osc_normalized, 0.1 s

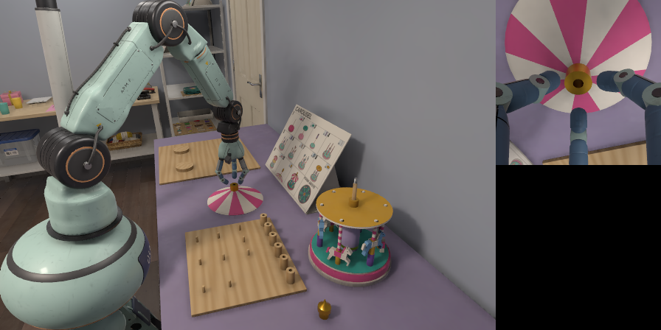R 394 265 90, 0 0 -100, -65 76 0, 40, tips 0 -28 147, 24 14 146, -24 14 147. Base. Camera 198 -738 616, 22 88 -42, 96 -27 -5

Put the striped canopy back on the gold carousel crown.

[0.000, -0.001, -0.039, 0.000, 0.000, 0.000, 0.43, 0.000, 0.000, 0.000, 0.000, 0.000, 0.000, 0.000, 0.000, 0.000, 0.000, 0.000, 0.000]
